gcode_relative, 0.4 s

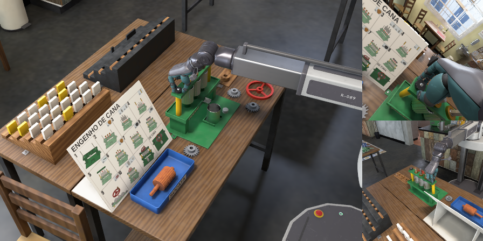R 846 104 236, 0 -1 -100, 100 4 0, 19, tips 10 29 122, 25 64 123, 6 64 122, -8 29 64, -17 31 56. Base. Camera 215 1208 1324, 35 -62 -70, -87 -49 0

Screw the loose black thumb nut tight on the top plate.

G91 G1 X0.0 Y0.0 Z0.0 A0.1 B0.0 C-16.4 S3.6
M100 (thumb) 1.7 0.9 -0.9
M100 (index) -0.5 -1.3 0.0
